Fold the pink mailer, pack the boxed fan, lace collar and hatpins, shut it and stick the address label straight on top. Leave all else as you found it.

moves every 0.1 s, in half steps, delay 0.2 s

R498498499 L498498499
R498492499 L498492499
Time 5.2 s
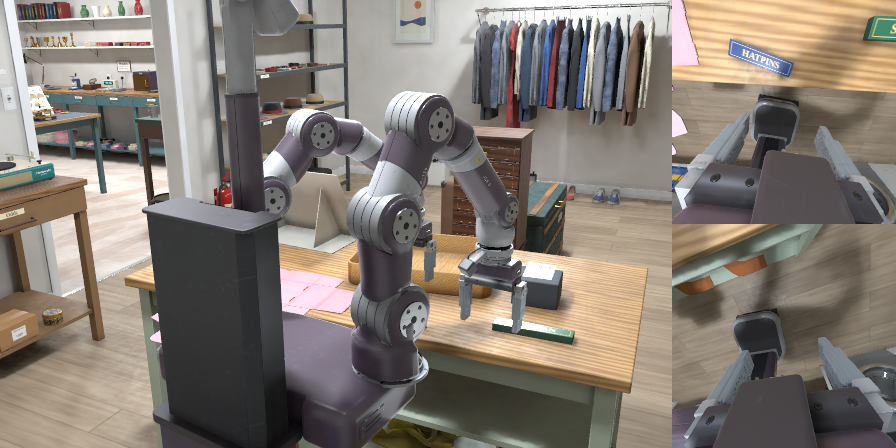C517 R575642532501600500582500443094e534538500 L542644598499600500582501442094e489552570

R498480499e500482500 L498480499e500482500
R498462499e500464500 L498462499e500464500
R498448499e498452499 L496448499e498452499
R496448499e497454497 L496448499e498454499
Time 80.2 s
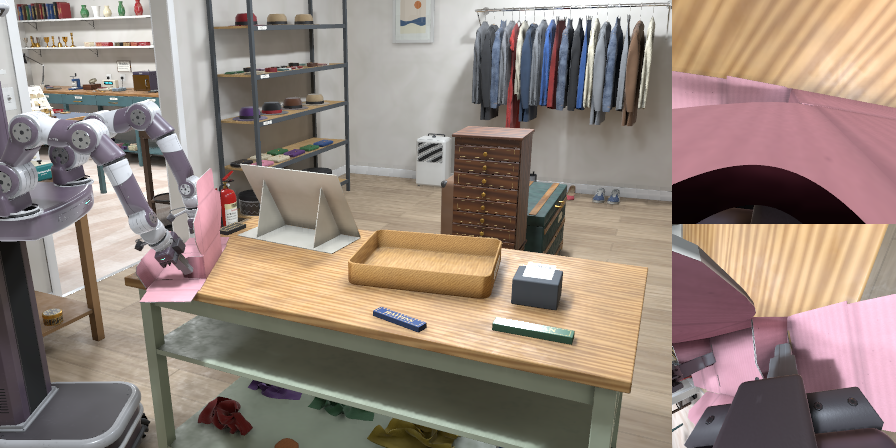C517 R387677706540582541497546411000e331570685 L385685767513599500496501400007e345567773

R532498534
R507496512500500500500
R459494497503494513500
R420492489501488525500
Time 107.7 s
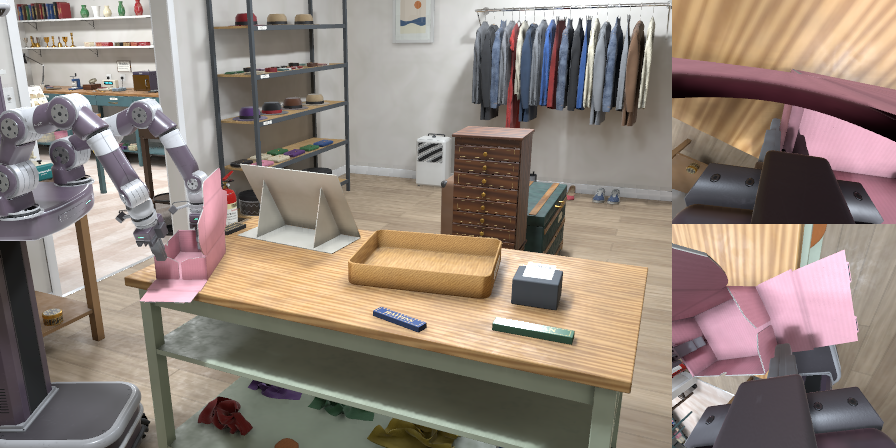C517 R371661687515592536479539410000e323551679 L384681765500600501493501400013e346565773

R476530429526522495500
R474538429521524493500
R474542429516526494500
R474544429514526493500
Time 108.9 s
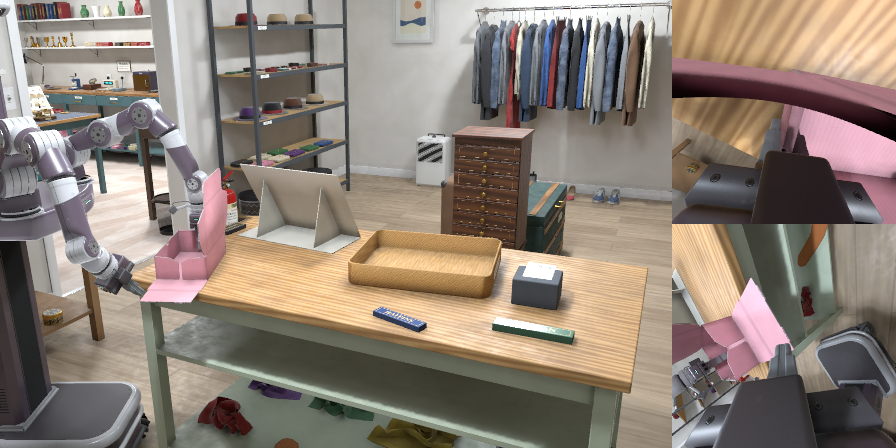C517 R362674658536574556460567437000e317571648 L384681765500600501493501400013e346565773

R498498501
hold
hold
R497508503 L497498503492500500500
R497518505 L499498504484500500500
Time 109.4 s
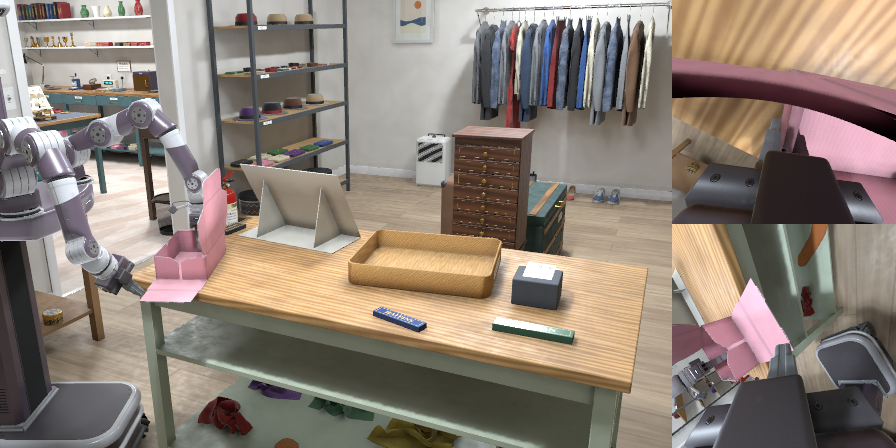C517 R362674658536574557460567437000e317571648 L384681765500600501493501400013e345565773

R495524509 L498498506479500501500
R497524512 L500498506481500501500
R501518525 L499498504487500501500
R506510541
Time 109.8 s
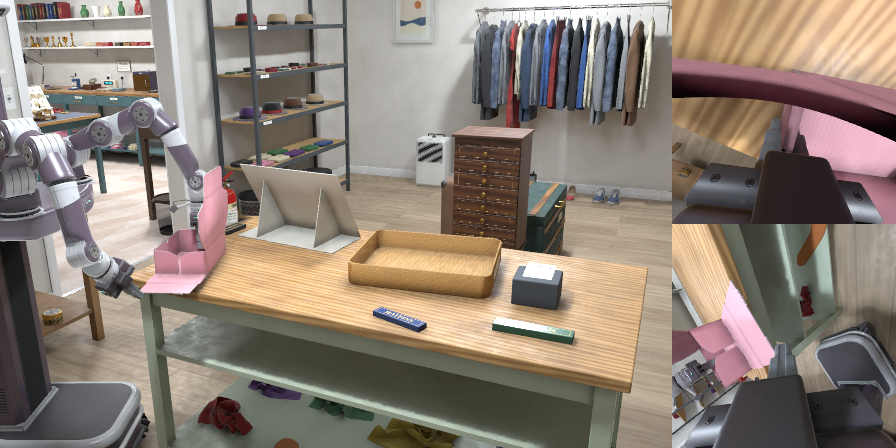C517 R362677659536574557460567437000e318574648 L383681765499600492493492401013e346565776

R509506550e520496524 Le501504502
R507504550 L498498501500500500500
R507490537500494500500 L498498499506500500500
R506476522500488500500 L499498498515500500500
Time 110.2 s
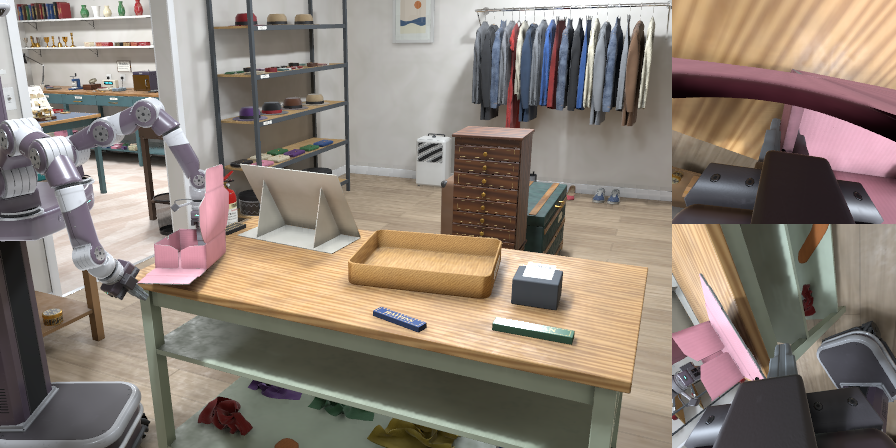C517 R364680666536574557460567437000e320575651 L384681766499599487493487401013e346565778

R507470514501484498500 L497498497519500499500
R507468514501482498540 L497498497517500498500
R509454519498476501500 L499498498511502497500
R512440526493470502540
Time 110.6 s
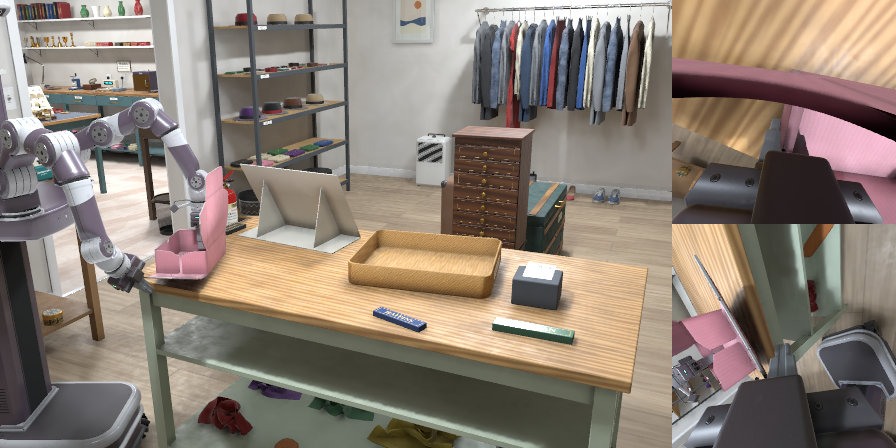C517 R365677671532574559465567434000e323572654 L384681765499600495494495400013e346565775

R517438536493472502531
R523448546495480503539
R529460555498484501500
R529472560498486499500
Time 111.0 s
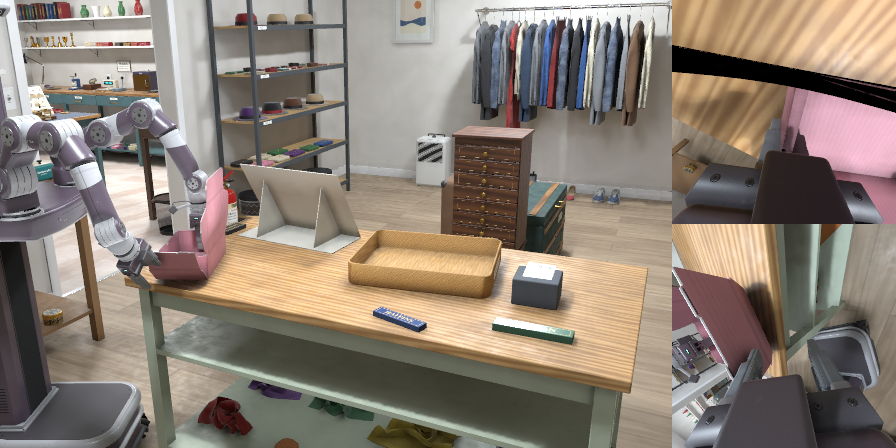C517 R368667676520577561477564427070e324564660 L384681765500600500494500400013e345565773

R530482564497486497500
R527488569498488493488
R524494573501490490500 L498496501500502500500
R520498572504490486487
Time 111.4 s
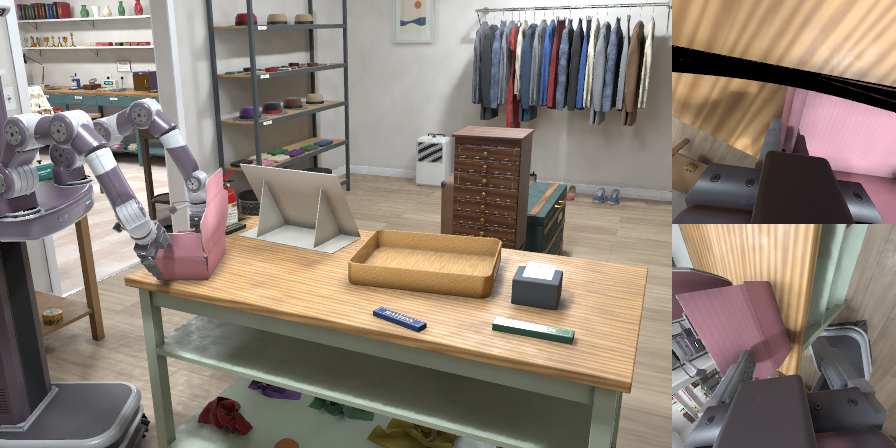C517 R374661688513579560485562423088e328561669 L384681765500600500494500400013e345565773

R518506565505494491500
R519512561
R516516548496502499500
R509520536487502501500 L499498498
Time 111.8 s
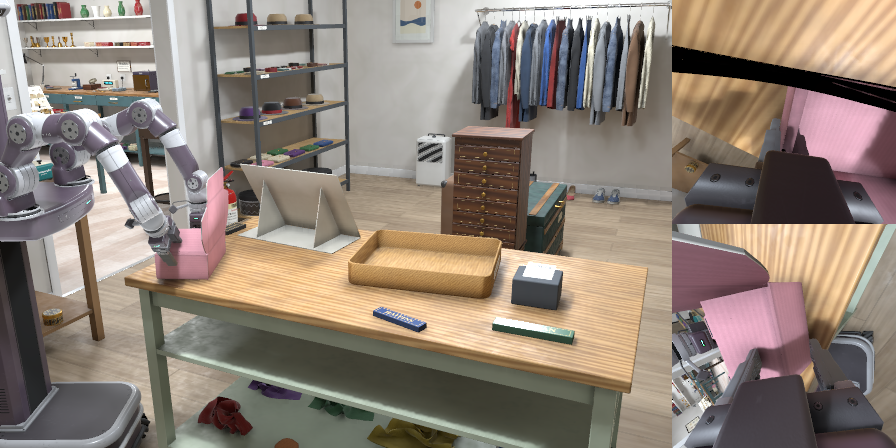C517 R379661703514577562495563423070e330562677 L383681765499600500494500400013e345565773

R504520522475500501500
R503518513466500501496
R504518507465500501500
R502520507465500501497
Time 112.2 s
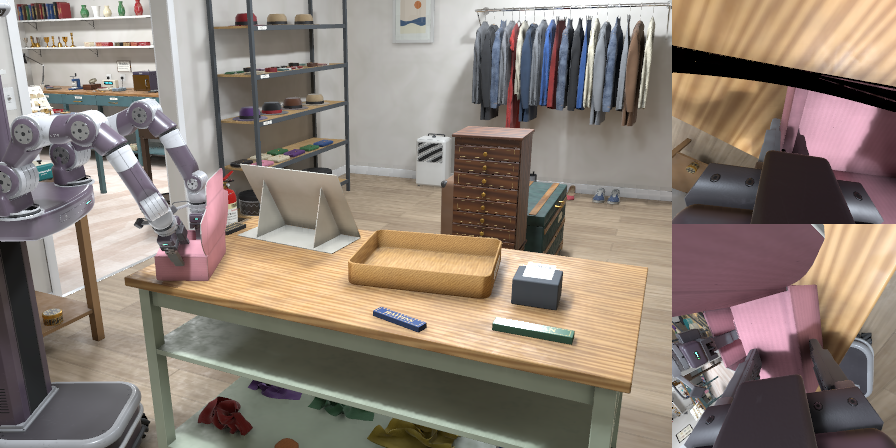C517 R382665710513582555495556417070e332563684 L384681765500600501494501400013e345565773

R503526505465500501500
R503530503465500501500
R503532503465500501500
R502532501465500501500
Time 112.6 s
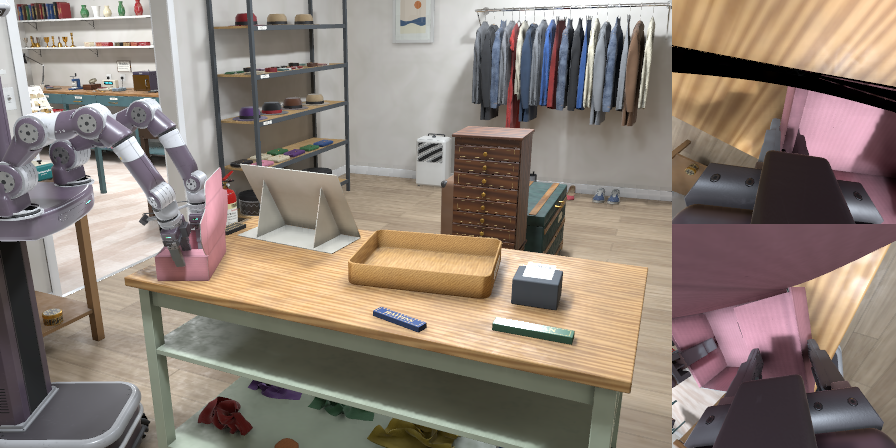C517 R382668711512594531494532405065e333560692 L384681765501600501494502400013e345565773

R501528496466500495500
R503522490470502488492
R504514485477502479500
R505506481484500473480
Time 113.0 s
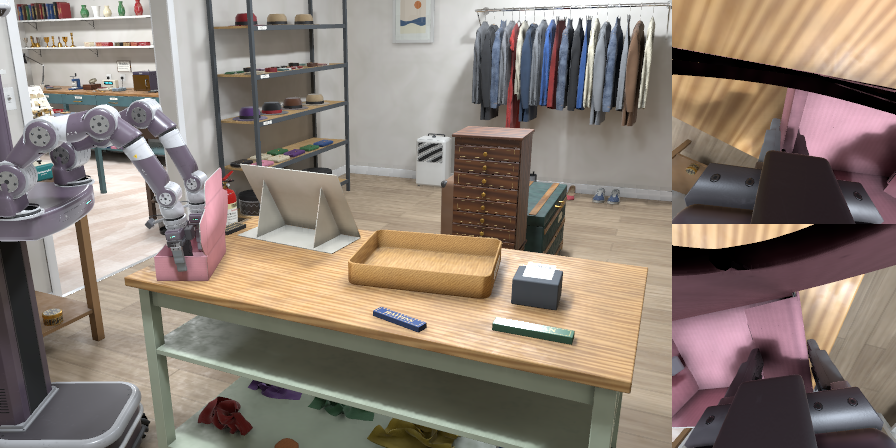C517 R384675711511599507494508400064e336562701 L384681765500600501493501400013e345565773

R506506479487498472500
R508508479489498472490
R507508473488498474485
R508510471488500476500
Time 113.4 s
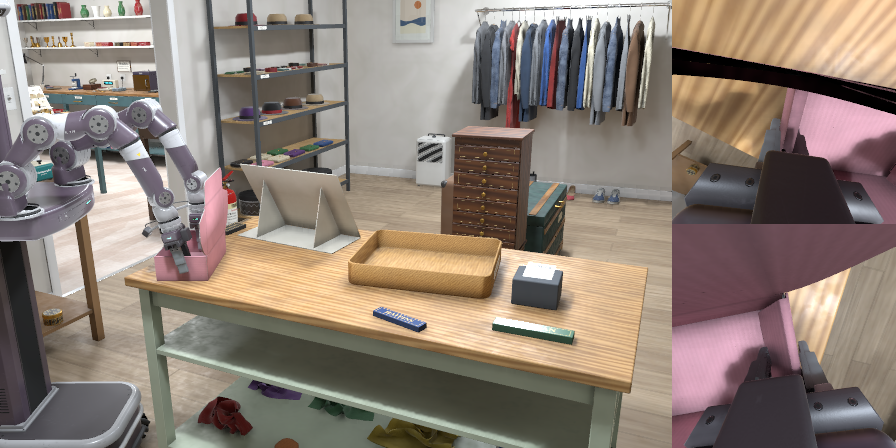C517 R385676708526597495494497400041e333563704 L384681766501600501493501400013e345565773

R505510474488502484490
R501512480489502493490
R500512485490502497490
R500512485490504499500
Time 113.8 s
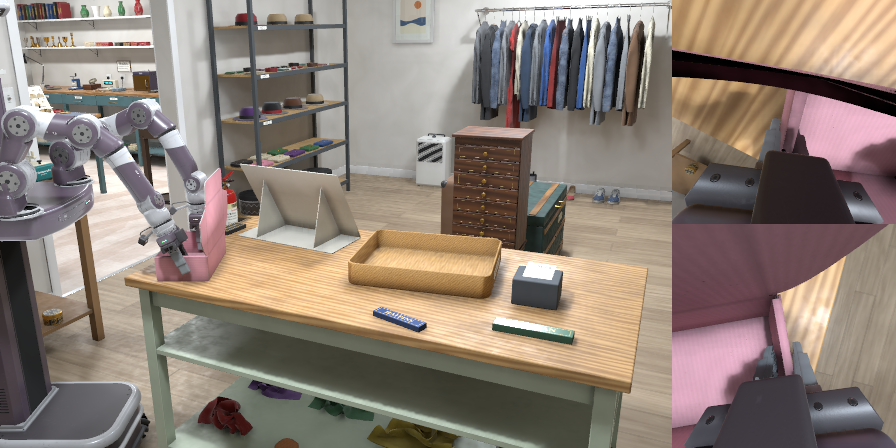C517 R386676704542590492495494400024e322569701 L384681765501600501494501400013e345566772

R500516492
R500522492
R498530491494502500496
R498532493
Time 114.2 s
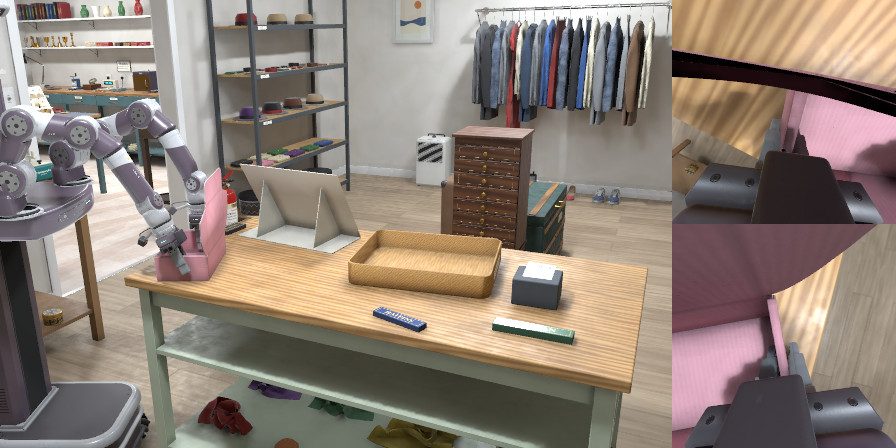C517 R386676703543590491494492400017e321569701 L384681765501600501494501400013e345565772

R498532493
hold
hold
hold
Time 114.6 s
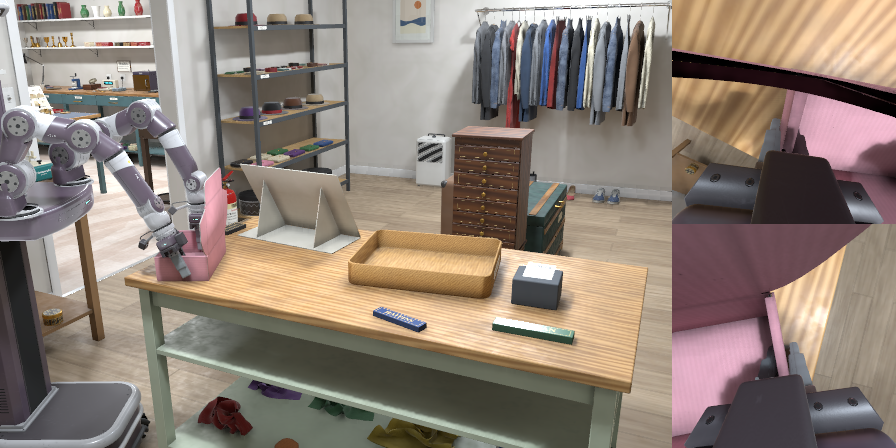C517 R387679703543590491494492400017e322572701 L384681765501600501494501400013e346566772

R496518493492502500500
hold
hold
hold
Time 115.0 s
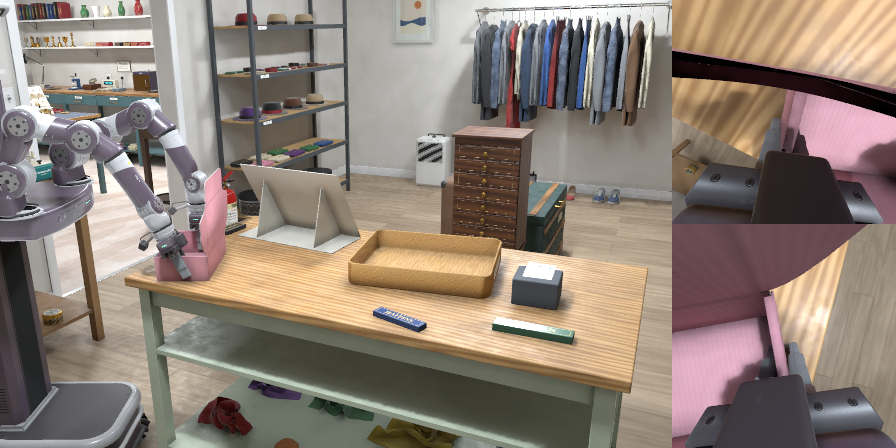C517 R387680703543590491494493400017e322573701 L384681765501600501494501400013e345566772

R496520493494502500510
R496524493
R502522494
R501520496
R501522496
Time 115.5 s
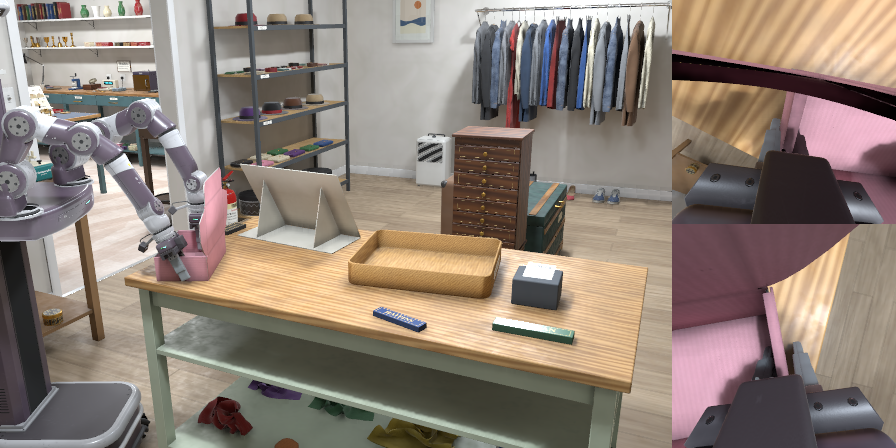C517 R386681703543590490494491401027e322574702 L384681765501600501494502400013e345565772

hold
hold
hold
hold
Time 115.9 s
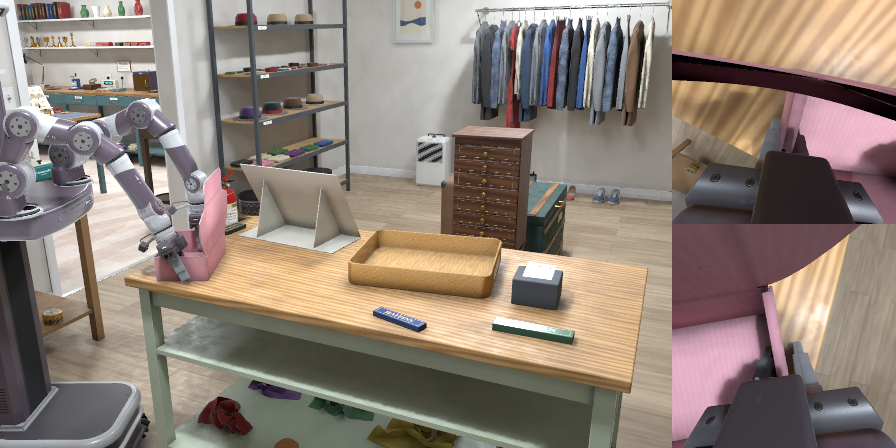C517 R386681703542590489494490401027e323574702 L383681765501600501494502400013e345565772

hold
R503518497497500495497
hold
hold
hold
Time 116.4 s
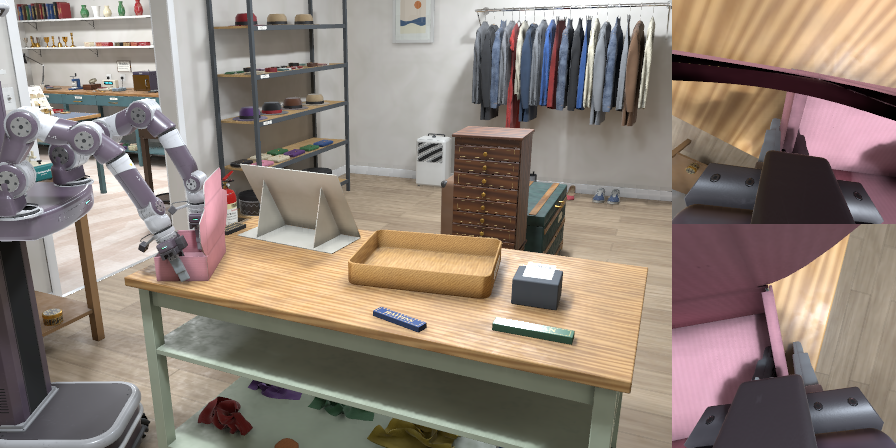C517 R386681703541591489494490401027e323573702 L383681765501600501494501400013e345565772

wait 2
R503486495498500493507 L500498500498502501517
R503452495
R507422498
R502410501 L494492500
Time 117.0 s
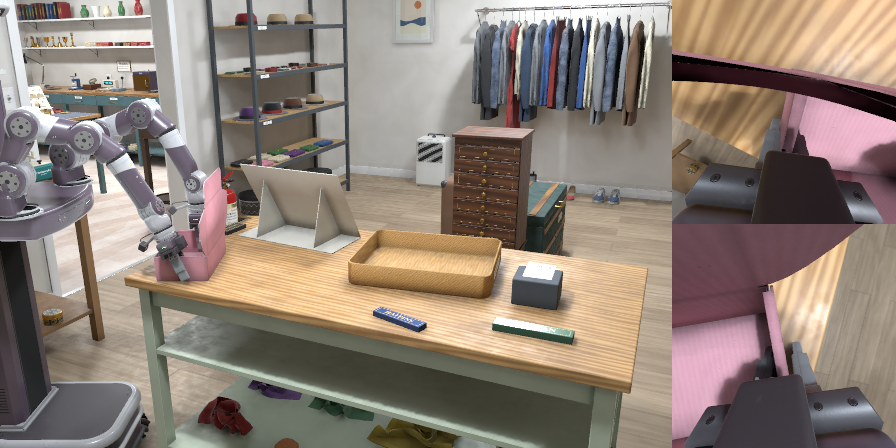C517 R386681703541591489494490401031e323573702 L384681765501600501493501400022e345565772

R501412498 L494470500
R497414497 L498446499
R471412499 L500436500
R444406499e445414496 L498432499e489476503
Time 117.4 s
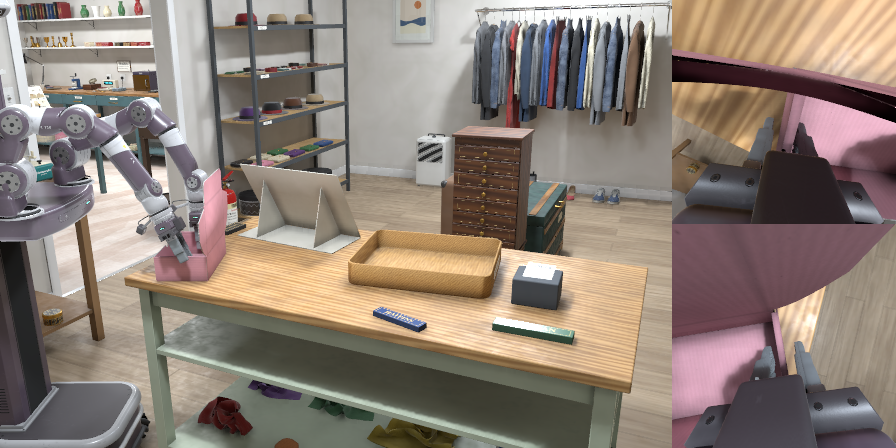C517 R386664703544589488494490401031e318559701 L383678765500600500493500400030e344563773

R430408500 L496434499e476460504
R425408501 L492434500
R425408501 L461446500
R426412499e423428487 L423464502e477472502
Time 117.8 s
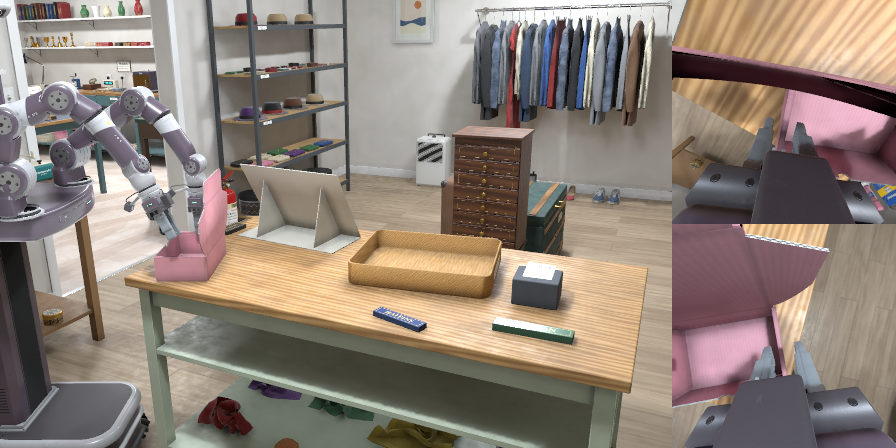C517 R377646703544589488494490401031e307543700 L383665765500600500493500400030e339554774

R425408501e421426485 L404470501e471470500
R429416502 L400470502
R454448500 L400470502
R480480499 L400470502
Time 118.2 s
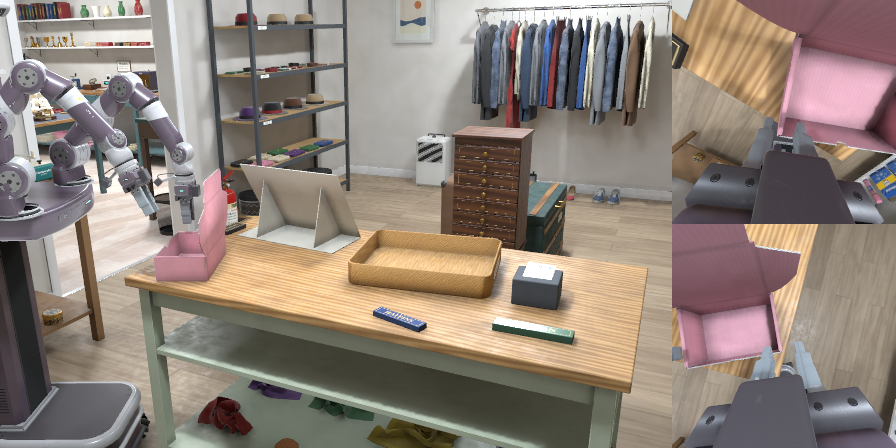C517 R362627703544589488494490401031e289527697 L371656765500600500493500400030e330543774

L404472503
L402472503
L402472503
L406474502e429468510
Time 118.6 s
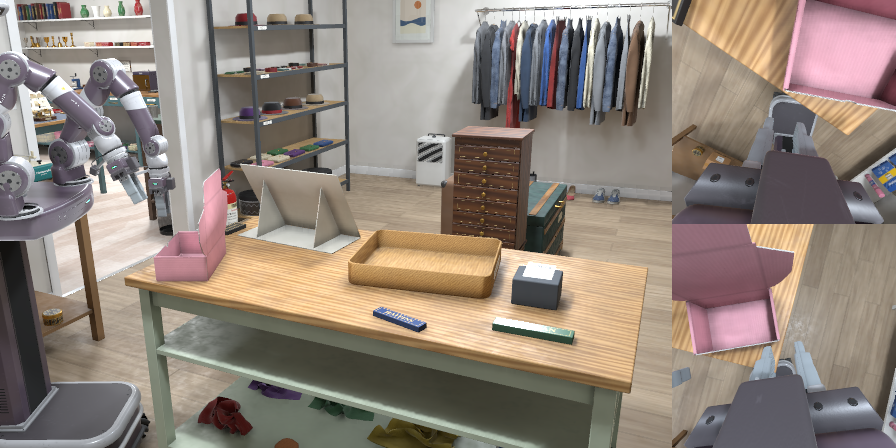C517 R357620703544589488494490401031e282524695 L351650766501600500493500400030e317532775

Re504494501 L439484502e452482508
Le482496505
R500500500
L500500500
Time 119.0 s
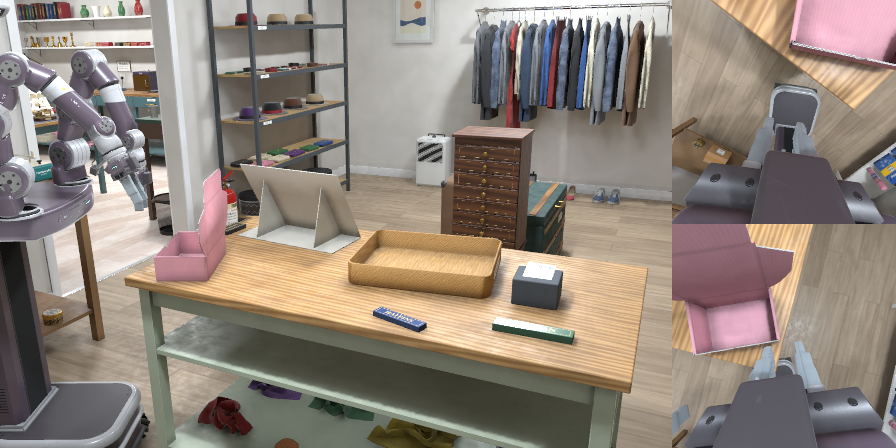C517 R356620703543589488494490401031e282523695 L334645767501600500493501400030e303525777

hold
B499497505
B497491513
B495483522
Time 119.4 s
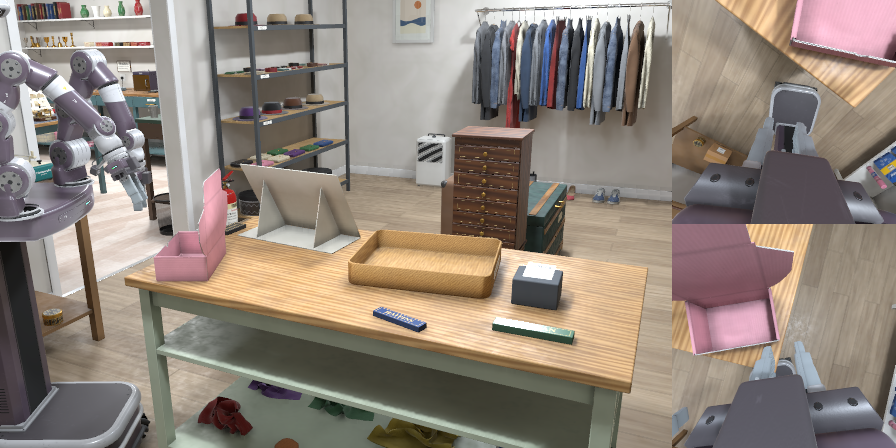C517 R357620703543589488494490401031e283523696 L334645767500600500493500400030e303525777

B494476531
B492469540
B491463549
B489458557
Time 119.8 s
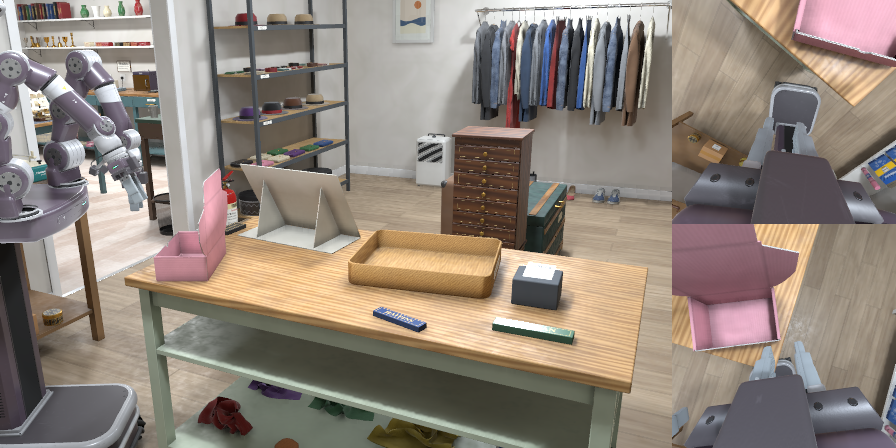C517 R357620704544589490500489401031e283523691 L330645766500600500499500400030e299525773

B489453563
B488448569
B487443575
B486441579
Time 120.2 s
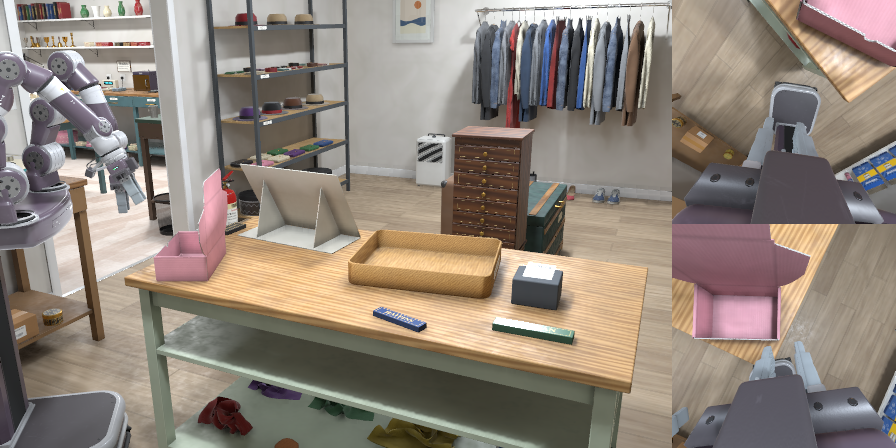C517 R357620702545589497515489402031e286523679 L321645760500600500515500401030e289525762

B486439581
B486436584
B486436585
B486435586
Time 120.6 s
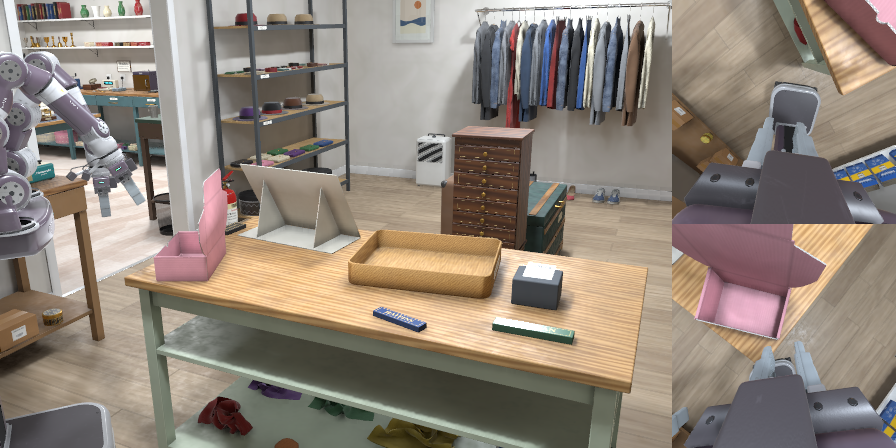C517 R357620701544589508537489408031e294523662 L309645748500600500537500407030e278525744

B486437583
B486438582
B487441578
B488444575
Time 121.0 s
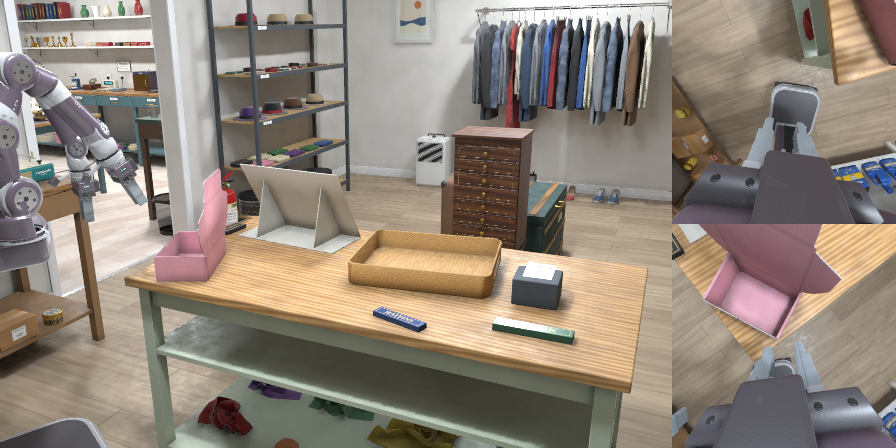C517 R358620700541589518558489420031e307523647 L300645734500600500558500419030e271525722

B488448570
B489453563
B490459554
B491465547
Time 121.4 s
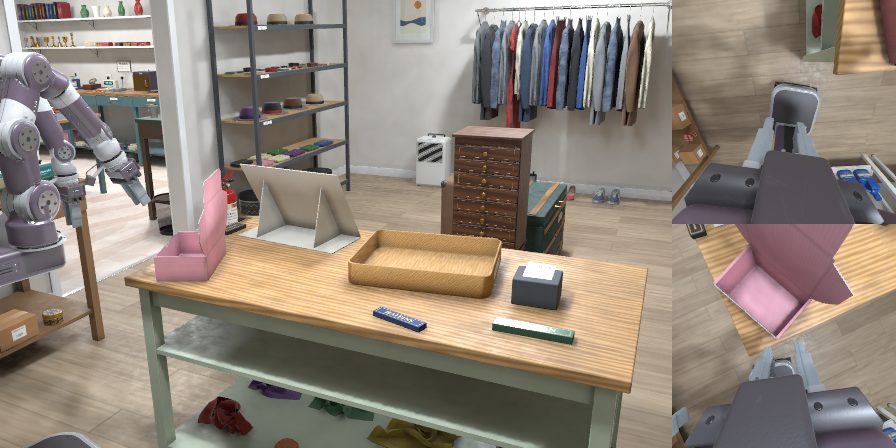C517 R360620699536589527575490434031e320523636 L295645720500600500575500433030e269525702

B492471539
B494477531
B496484521
B498492511
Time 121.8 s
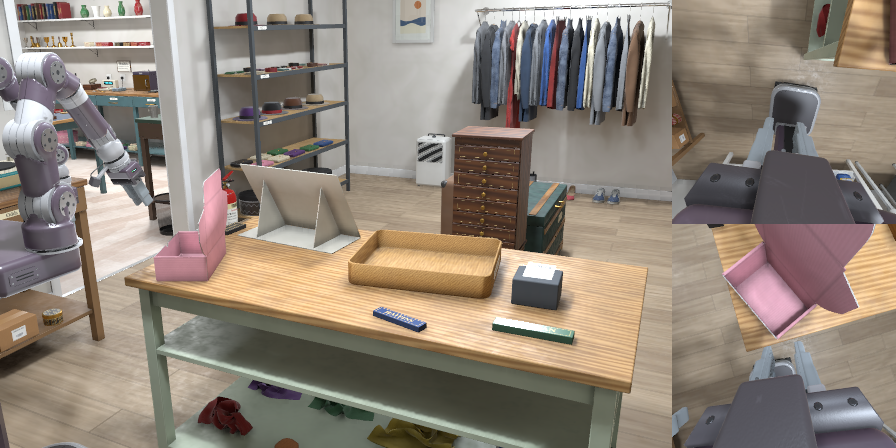C517 R361620699532589532583490445031e331523631 L294645710500600500583501444030e270525689

B499496503
B501494499
B503487498
B504479498
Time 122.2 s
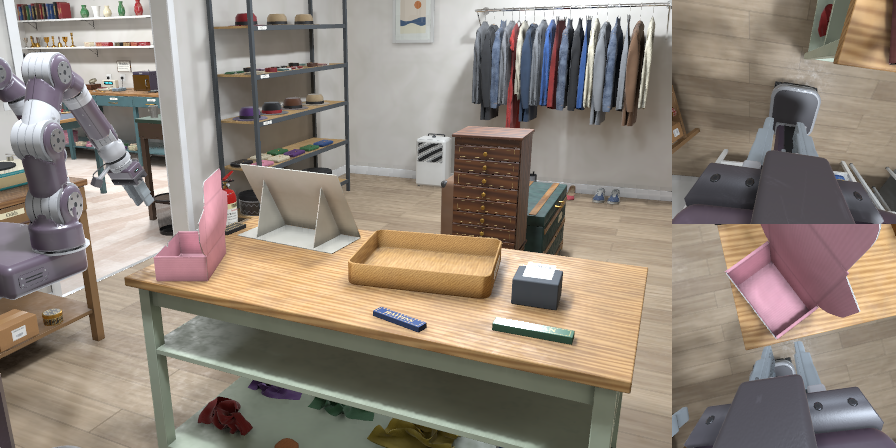C517 R361620699531589533585490449031e334523630 L294645708500600500585501448030e271525685

B505471497
B507464496
B508457495
B509451495
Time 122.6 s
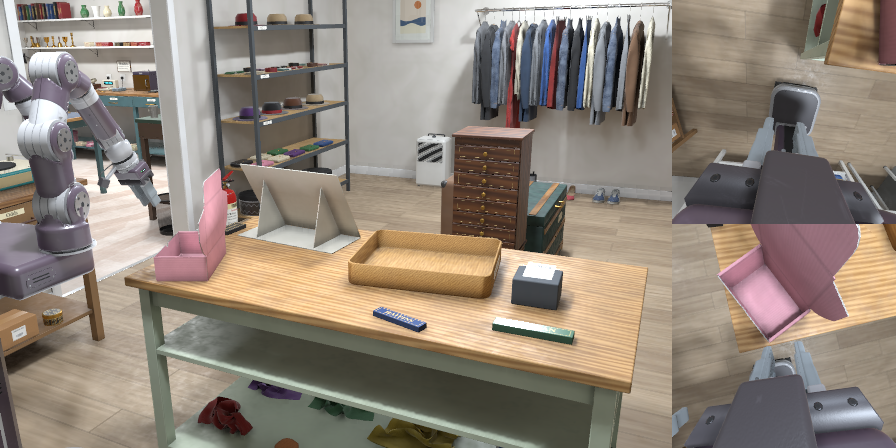C517 R369620696531589533585489448031e341523627 L302645705500600500585500447030e279525683

B510446495
B511441494
B512437493
B512433493
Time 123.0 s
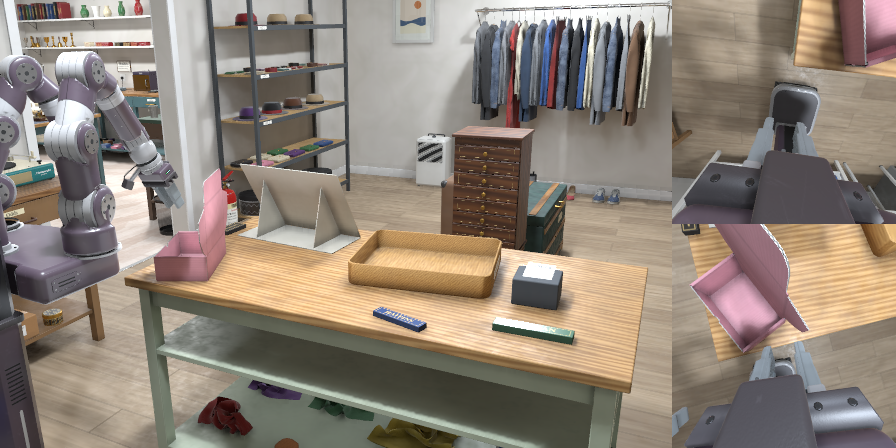C517 R389620688532589532584489447031e360523620 L322645699500600500584500446030e299525677

B513429493
B514427493
B514427492
B514425492
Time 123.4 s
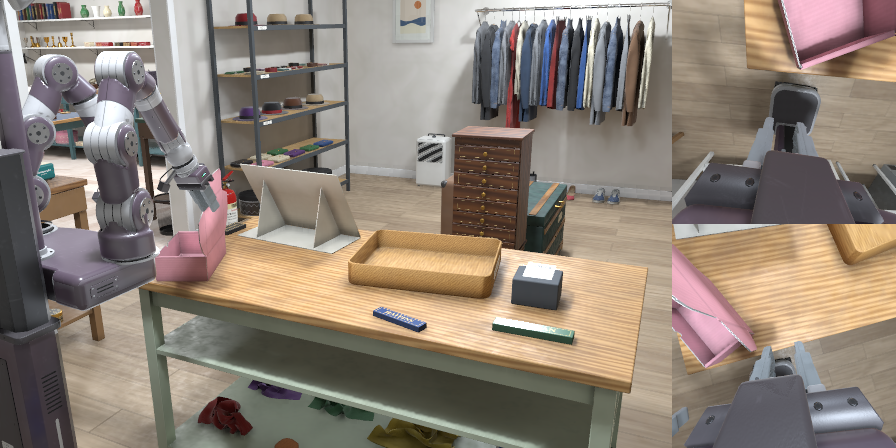C517 R416620677532589532583489445031e387523609 L350645689500600500583500444030e327525667

B513427492
B513427493
B513429493
B513431493
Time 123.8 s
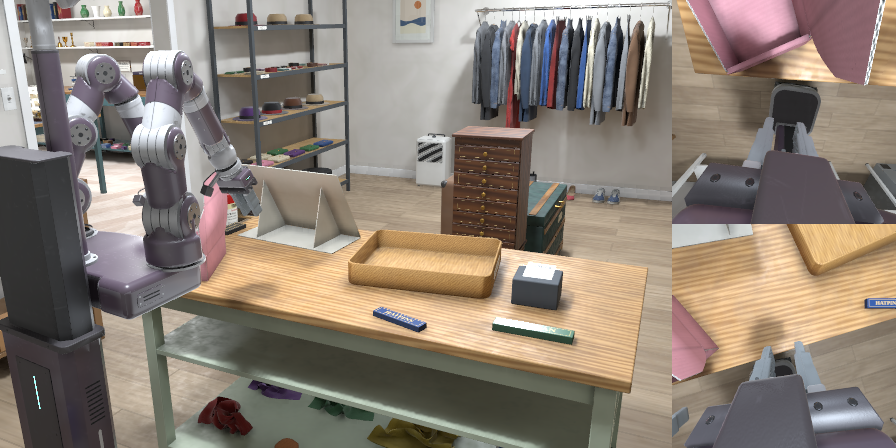C517 R448620664533589531582490444031e416523597 L381645677500600500582500443030e357525656

B512434493
B511439494
B511444494
B510449495
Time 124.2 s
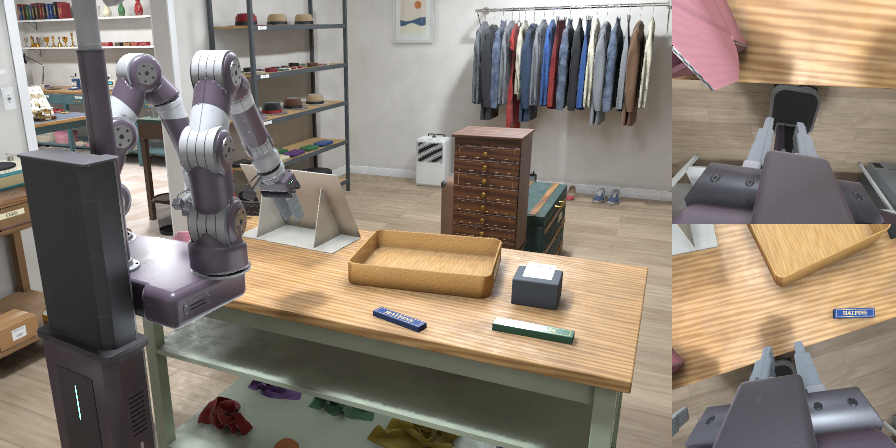C517 R476621651533589530581490442031e443523584 L410645665500600500581501441030e385525645

B508455495
B507461496
B506468497
B505475498
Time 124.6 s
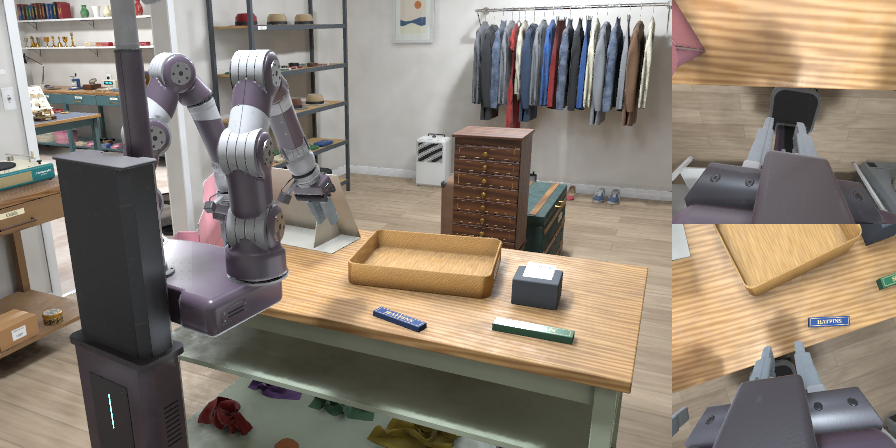C517 R498621641534589530580490441031e463523575 L432645656499600500580501440030e407525636

B503483498
B502490499
hold
hold
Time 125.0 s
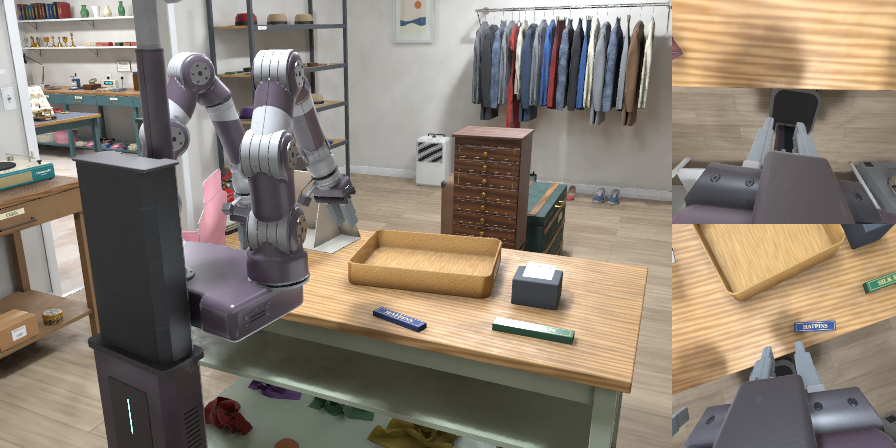C517 R508621635534589530579490440031e474523570 L443645651499600500579501439030e417525632

hold
hold
hold
hold
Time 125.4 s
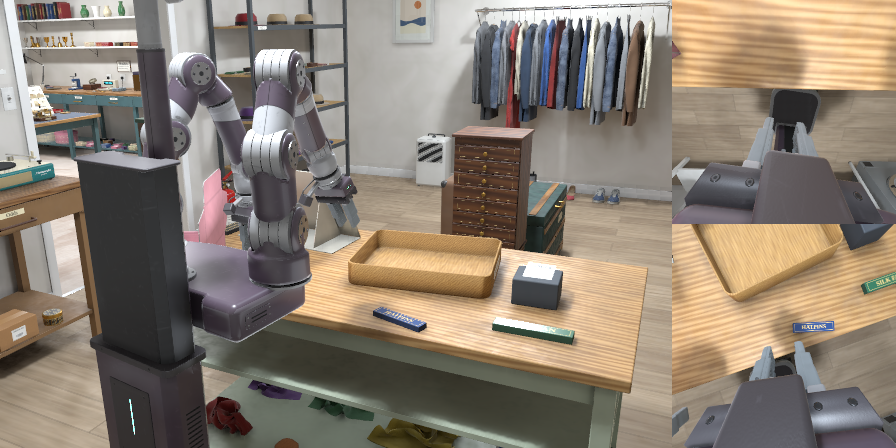C517 R509620635534589529579490440031e474523569 L443645651500600500579500439030e418525631

B501496500
B503488499
B505477498
B508468497
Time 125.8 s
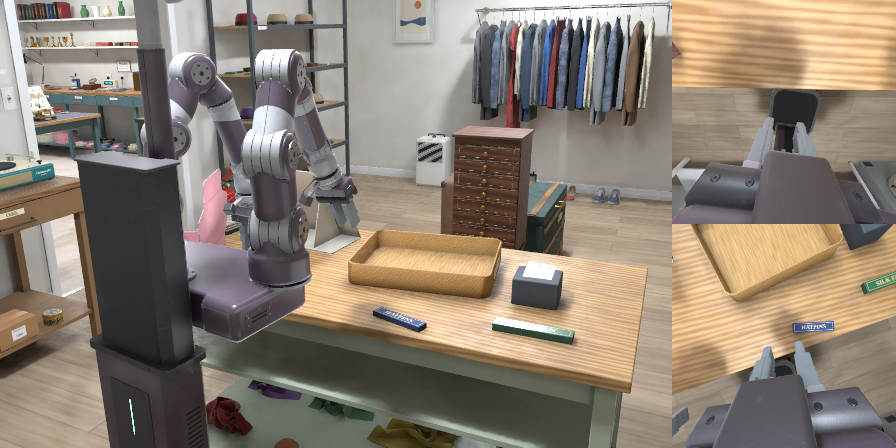C517 R509620635534589529579489440031e475523569 L443645651500600500579500439030e419525631

B510459497
B512451497
B513445496
B515439495
